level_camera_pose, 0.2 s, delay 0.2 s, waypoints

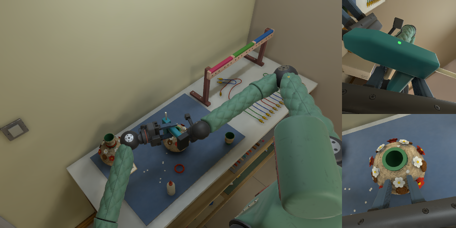R 23 1149 853, -38 81 45, 76 0 64, 33. L -18 961 754, 96 -1 28, -4 -99 13, 49. Base. Camera 2083, -3 75 66, 100 4 0
R506787463462581545576500564033 L495740438596499528496401513049 B500500500

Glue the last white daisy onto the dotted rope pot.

R506787463462581545576500565032 L495740438596499528495401513048
